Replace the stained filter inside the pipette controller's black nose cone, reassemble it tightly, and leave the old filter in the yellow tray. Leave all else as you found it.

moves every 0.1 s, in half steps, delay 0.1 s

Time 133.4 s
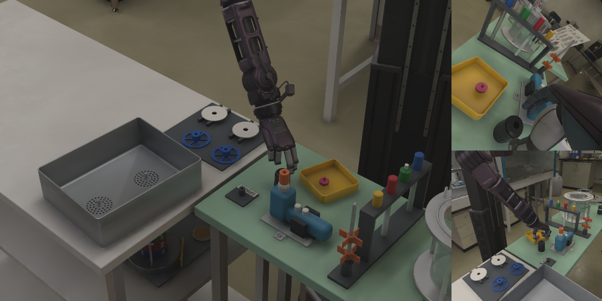C537 R534763590500600500543500410048t512509604i520570605m505570605r492534556l482533550e508665645

R503530497
R502542499
R502544499
R502536501
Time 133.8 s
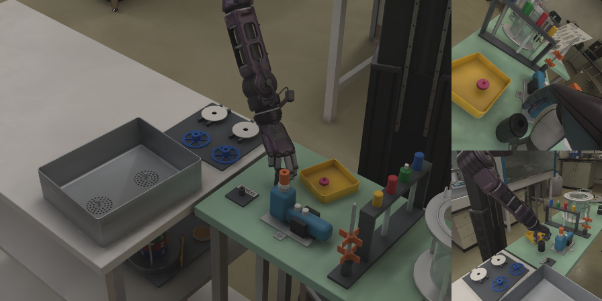C537 R534768590500600500543500410048t512509604i520570605m505570605r492534556l482533550e511670646

R504524501
R502510499
hold
hold
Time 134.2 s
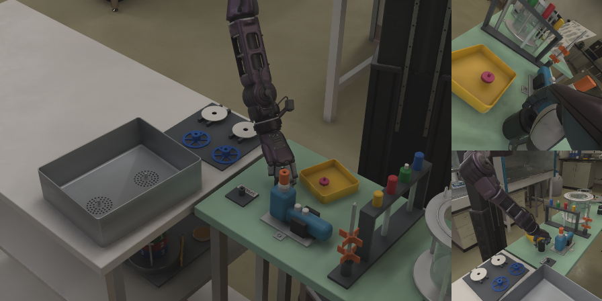C537 R534774590500600500543500410048t512509604i520570605m505570605r492534556l482533550e514675647

Rt500506500i500495500m500495500
hold
Ri500495500m500495500
Rt500504500i500495500m500495500
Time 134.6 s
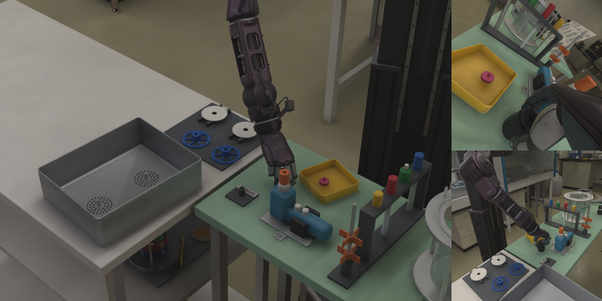C537 R534774590500600500543500410039t512514604i520565605m505566605r492534556l482533550e514676647

Rt500504500i500495500m500495500
Ri500495500m500495500
Rt500501500i500495500m500495500
Ri500499500m500499500
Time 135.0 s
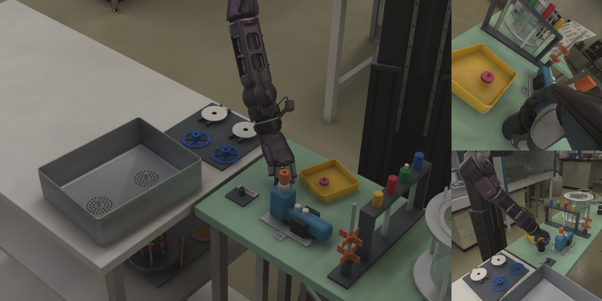C537 R534774590500600500543500410032t512516604i520561605m505561605r492534556l482533550e514675647

Rt501509498i499496499m500497498r500500499l500500499
Rt502519495i499493498m500494497r500500497l500500498
Rt502524494i499490498m500491497l501500498
Rt502522494i499489497l501500498
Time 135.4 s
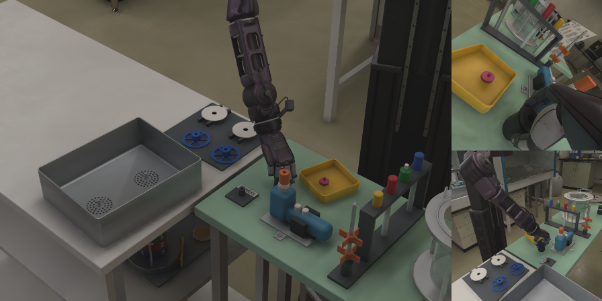C537 R534774590500600500543500410030t513518604i520560605m505560605r492534554l482533549e514675647

Ri499488497m500489497r500500498l501500498
Rr500500498
Rr500500498l500500498
hold
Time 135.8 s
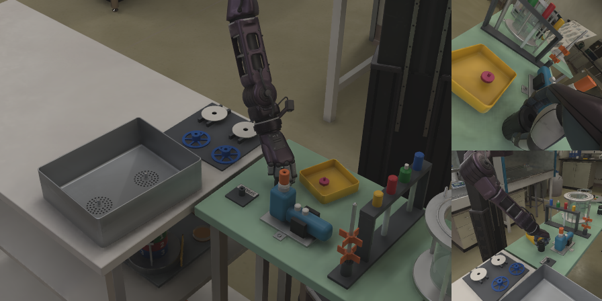C537 R534774590500600500543500410029t512518604i521560605m506560605r492534551l483533546e514675647

R502490501500496500500i498488497r500500498l500500498
R502474501500492500500
R501454498500482500500
R502438494500470500500r500501498l500501499
R501428490502462501500e474444488
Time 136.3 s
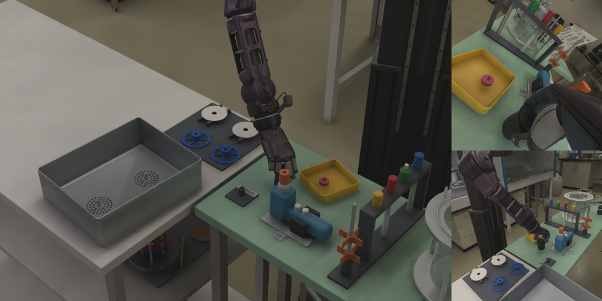C537 R534769590500600500549500413029t512518604i520560605m506560605r492534550l482533544e511671646

R502426488502460501500
R501428482502460501500
R501428475500460500500
R501432469500460500500r499501499l500501499
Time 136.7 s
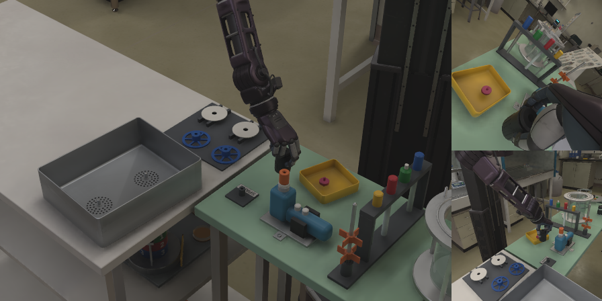C537 R534755587500600500570500429029t512518604i520560605m506560605r492535548l482534544e507661644

R500436465500460500500
R501440456500460500500
R501446450500460500500
R501456442501460498500
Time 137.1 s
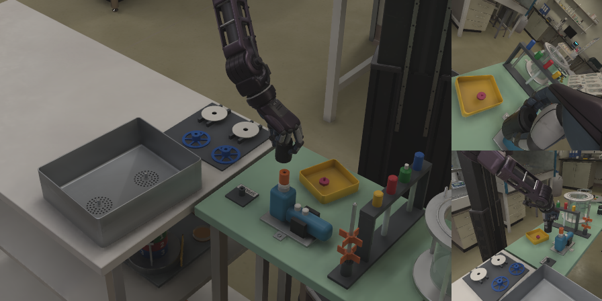C537 R533742580500600500587500450029t512518604i520560605m506560605r491535547l482535543e506656639

R501466435501460498500
R501482442502464501500
R501502456499470502500
R501514477500482500500
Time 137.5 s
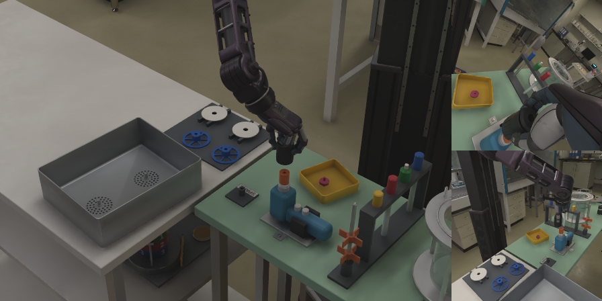C537 R533736569500600500597500476029t512518604i520560605m506560605r491535547l482535543e509656627

R502510492500492500500
hold
hold
R502512501499486502500
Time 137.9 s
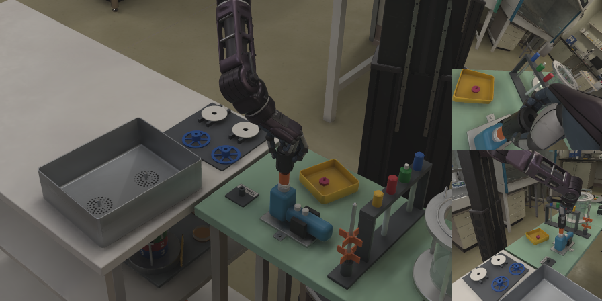C537 R533737566500600500599500484029t512518604i520560605m506560605r491535547l482535543e512658622

R502526499500472500500
R504536499500462500500
R504538501500462500500
R502534501499464502500
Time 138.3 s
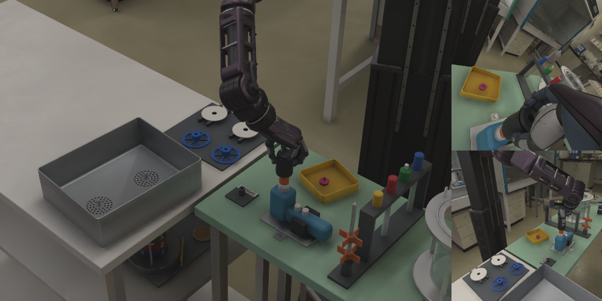C537 R533742565500600500600500499029t512518604i520560605m506560605r491535547l482535543e516662617

R501528502499468502500
R501522502499474502500
R501518502500480500500
R502516501502482501500
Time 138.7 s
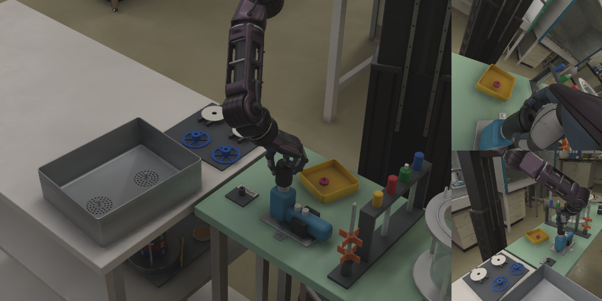C537 R533748565500600500598500521029t512518604i520560605m506560605r491535547l482535543e522667610

R503514503501482502500
R501508502499480502500
R501504504500478500500t504522494m499490497r500501499
hold
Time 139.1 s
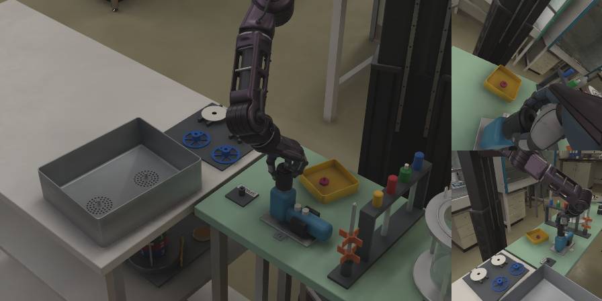C537 R533750565500600500594500534029t513518604i520560605m505559605r491535547l482535543e527669606

hold
Rt500522494
hold
hold
R499504504499530502500
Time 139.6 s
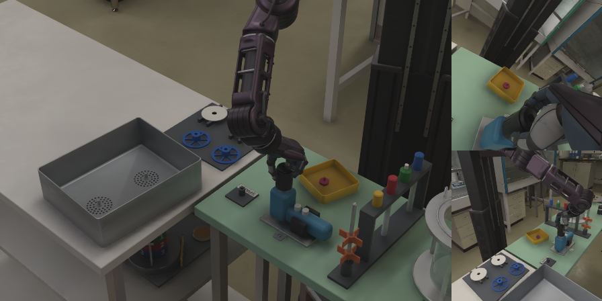C537 R533750565500600500592500540029t514518604i520560605m504559605r491536547l482535543e528669605

R499506504499564502500e454488547
R499506504499594502500t500521494m500492497
R501506504500612500500
R501506504500622500500
